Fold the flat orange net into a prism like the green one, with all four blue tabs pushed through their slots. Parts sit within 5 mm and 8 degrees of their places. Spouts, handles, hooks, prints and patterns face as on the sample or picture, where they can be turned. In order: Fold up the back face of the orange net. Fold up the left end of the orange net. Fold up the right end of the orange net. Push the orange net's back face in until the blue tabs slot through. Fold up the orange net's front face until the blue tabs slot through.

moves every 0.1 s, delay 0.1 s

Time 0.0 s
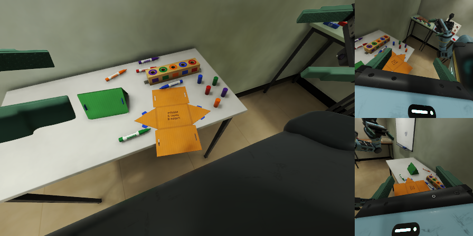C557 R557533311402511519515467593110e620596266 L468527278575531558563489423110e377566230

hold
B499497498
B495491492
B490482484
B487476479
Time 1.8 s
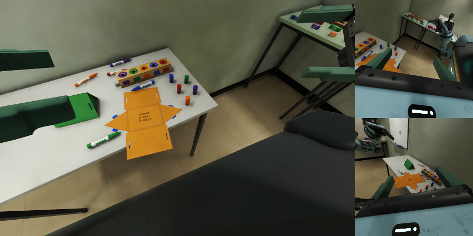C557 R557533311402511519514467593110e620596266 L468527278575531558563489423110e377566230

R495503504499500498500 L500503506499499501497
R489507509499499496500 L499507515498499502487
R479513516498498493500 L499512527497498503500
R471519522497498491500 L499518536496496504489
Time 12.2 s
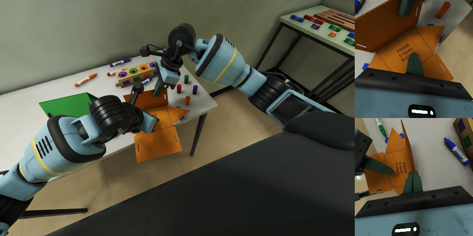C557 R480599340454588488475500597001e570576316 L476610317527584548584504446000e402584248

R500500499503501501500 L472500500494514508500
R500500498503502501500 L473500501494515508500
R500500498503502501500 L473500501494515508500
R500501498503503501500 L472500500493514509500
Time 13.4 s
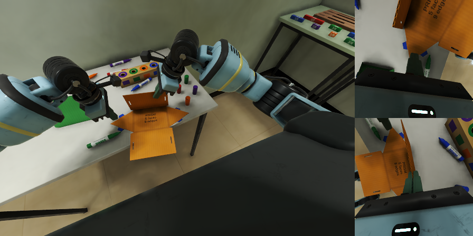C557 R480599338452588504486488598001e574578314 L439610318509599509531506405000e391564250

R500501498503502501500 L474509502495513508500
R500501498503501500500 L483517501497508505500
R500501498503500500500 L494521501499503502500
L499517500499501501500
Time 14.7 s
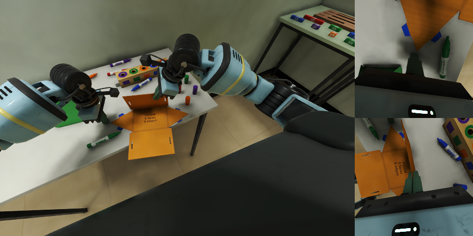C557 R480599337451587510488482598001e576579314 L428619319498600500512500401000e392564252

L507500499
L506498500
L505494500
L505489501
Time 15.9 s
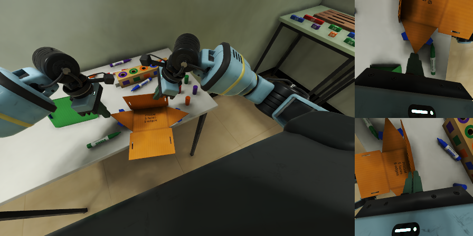C557 R480599337451587510488482598001e576579314 L435606319513599502512500401000e391561251

L519493502502500483500
L520500502502500483500
L520504503502500484500
L518507503502500485500
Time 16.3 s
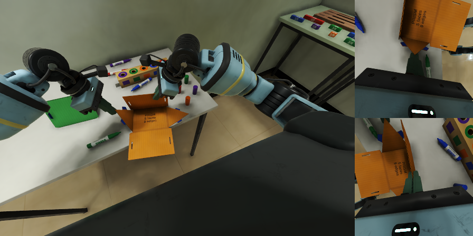C557 R480599337451587510488482598001e576579313 L443603319536593505512500401000e390565249

L516508502502500486500
R500501499502500500500 L511506502501500489500
R500501497505500500500 L507505501501500492500
R501501496507500501500
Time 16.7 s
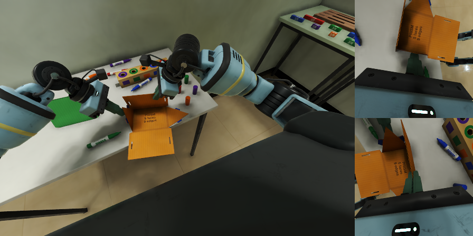C557 R480599336451587511488481597001e576579313 L450606320554584507512500401000e392572247

R501502496507500501500 L501501500
R500501497
R500502498501500500500
L501501500
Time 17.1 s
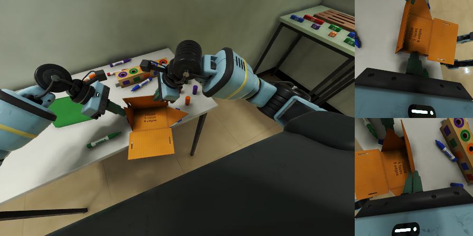C557 R480599335450585518489473596001e578580313 L451607321556582507512500401000e392573246

hold
L501500500500500499500
R499502500501500500500 L502500500500499499500
R499502499502500500500 L502500501
L503500501500499500500
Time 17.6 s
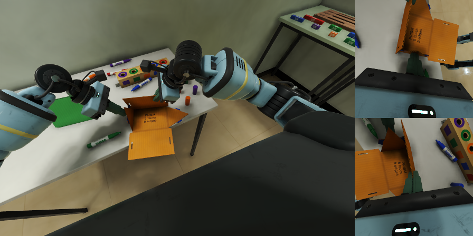C557 R480599335450585518489473595001e578580313 L451607321557582508513500401000e392573246

R499503500 L504500501
L504500500
L504500500
L503500500
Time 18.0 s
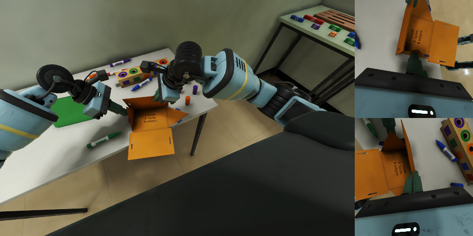C557 R480600335450585519489472595001e578580312 L452607321557582508514500401000e392573246

L504500500
hold
hold
hold
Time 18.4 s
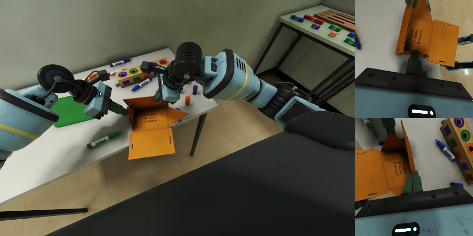C557 R480600335450585520488471595001e578580312 L453607321556582508514500401000e392573247

R499501498503501501500 L500501501
R499501497504501501500 L497500501500500499510
R499501498503500500500 L491495500500500500500
L485488500502500501520
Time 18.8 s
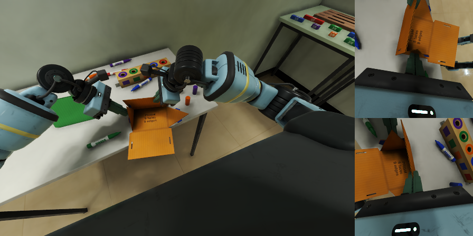C557 R480600334450584523489468594001e579581312 L452606321557582508514500401008e392573247

L485479503508500502500
L490472507513500503505
L497470510516499504500
L505473512516499505500
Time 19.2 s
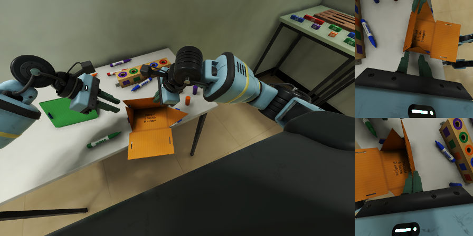C557 R480600334450583523489467594001e579581312 L447596323554582520514515402025e388570244

L522483509511499504500
L537495507507499503493
L536510508
L525520509501500501493
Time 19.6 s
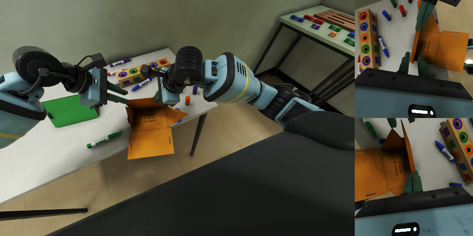C557 R480600334450583523489467594001e579581312 L458591327549581533513530406018e389568247

L514522508
L507517506
L503509503
L501503501
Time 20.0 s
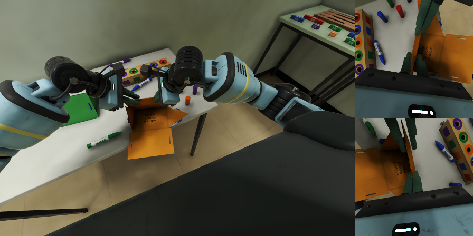C557 R480600334450583523489467594001e579581312 L463599330549581533513531406014e395572250

hold
L500500500500500500486
hold
hold
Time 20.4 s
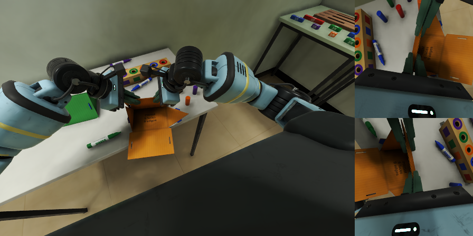C557 R480600334450583523489467594001e579581312 L463599330549581533513531406002e395572250

hold
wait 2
R500500499501500500515
hold
hold
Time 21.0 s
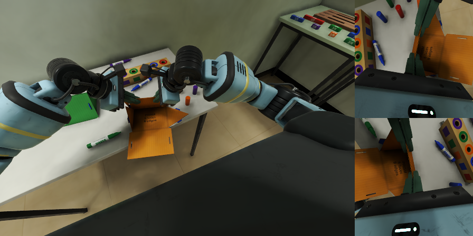C557 R480600334450584523489467594004e579581312 L463599330549581533513531406001e395572250

hold
R505500501
R516500502
R529500503499500499500
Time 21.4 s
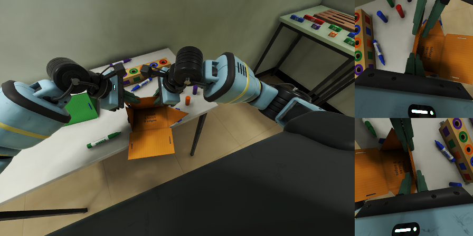C557 R481600334450583524489467594016e580581312 L463599330549581533513531406001e395572250

R540501503497500496500
R542504501496501491495
R535508499494502487500
R527510497493502485500
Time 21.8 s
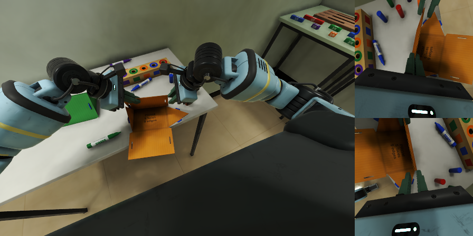C557 R497601335456587521488471595011e592578310 L463599330549581533513531406001e395572250

R524511496492502484500
R522510495492503484496
R522510495493503484500
R522513494493502484495
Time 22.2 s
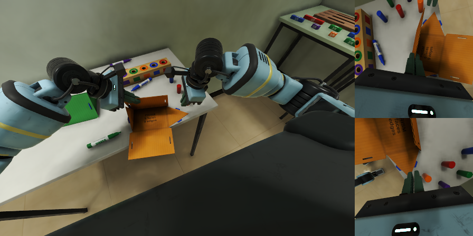C557 R508605333478597511487485598004e592575311 L463599330549581533513531406001e395572250

R522517495492502484500e495494505
R517521496494502487500e498491505
R509523498497501493500e502493502
R503520499e502497500
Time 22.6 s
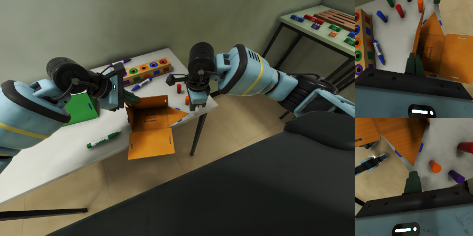C557 R517612331500600501488499599000e590572313 L463599330549581533513531406001e395572250

R500513500e502501499
R499507500e500501500
R499504500
R500503500
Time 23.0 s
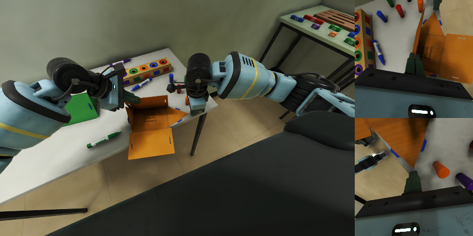C557 R518619330502600500488500599000e591572313 L463599330549581533513531406001e395572250

hold
hold
R497502501
R495501502
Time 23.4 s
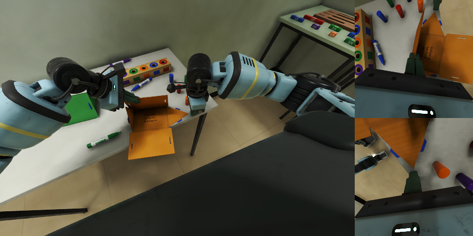C557 R518618331502600500488500599000e591572313 L463599330549581533513531406001e395572250

R493501502
R493501500
R495498499
R496495499
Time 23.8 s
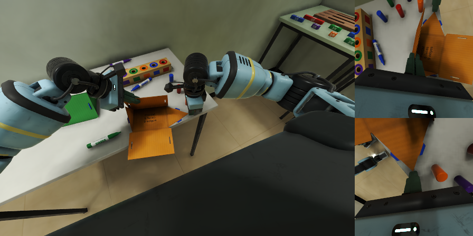C557 R515618331502600500488500599000e589572314 L463599330548581533513531406001e395572250

R497490500
R496486500500500501500
R495483499500500503500
R493482499499500505500
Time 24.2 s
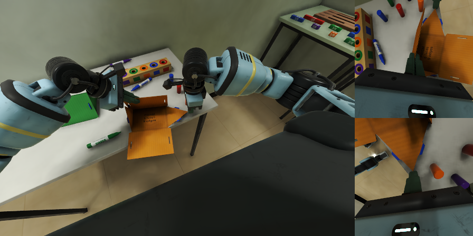C557 R515614331502600500489500599000e588570315 L463599330548581533513531406001e395572250

R491482499499500508500
R489482498499500511500
R486483498498500512500
R485484498498500513500
